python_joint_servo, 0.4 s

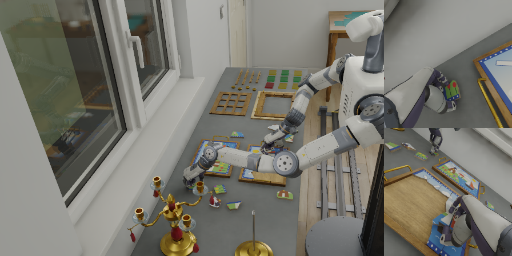R joints 32 49 -73 129 9 -73 82, 405 -116 20, 0 15 -99, 100 2 0, 21, tips 15 22 107, 17 71 109, 6 45 63, -10 43 56, -22 41 51. L joints 56 6 -49 42 20 -54 37, 759 113 15, 0 0 -100, -100 -7 0, 27, tips 15 -18 125, 15 -76 125, 6 -43 74, -10 -40 66, -22 -39 60. Torso joints 664. Base. Camera 473 1370 1126, 17 -83 -53, -98 -15 -9
right.servo_j([0.558, 0.847, -1.274, 2.250, 0.159, -1.279, 1.423])
right.gripper.move(0.021)
right.move_thumb(0.015, 0.022, 0.107)
right.move_index(0.017, 0.071, 0.109)
right.move_middle(0.006, 0.045, 0.063)
right.move_ring(-0.010, 0.043, 0.056)
right.move_little(-0.022, 0.041, 0.051)
left.servo_j([0.984, 0.101, -0.852, 0.734, 0.356, -0.951, 0.643])
left.gripper.move(0.027)
left.move_thumb(0.015, -0.018, 0.125)
left.move_index(0.015, -0.076, 0.125)
left.move_middle(0.006, -0.043, 0.074)
left.move_ring(-0.010, -0.040, 0.066)
left.move_little(-0.022, -0.039, 0.060)
torso.move(0.664)
base.move(0.000, 0.000, 0.000)

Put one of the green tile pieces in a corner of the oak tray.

right.servo_j([0.560, 0.849, -1.297, 2.233, 0.143, -1.257, 1.438])
right.gripper.move(0.007)
right.move_thumb(0.015, 0.028, 0.104)
right.move_index(0.018, 0.062, 0.105)
right.move_ring(-0.010, 0.043, 0.055)
right.move_little(-0.021, 0.041, 0.051)
left.servo_j([0.984, 0.101, -0.852, 0.732, 0.356, -0.949, 0.643])
left.gripper.move(0.010)
left.move_thumb(0.015, -0.027, 0.123)
left.move_index(0.016, -0.067, 0.124)
left.move_middle(0.006, -0.043, 0.072)
left.move_ring(-0.010, -0.040, 0.064)
left.move_little(-0.021, -0.040, 0.058)
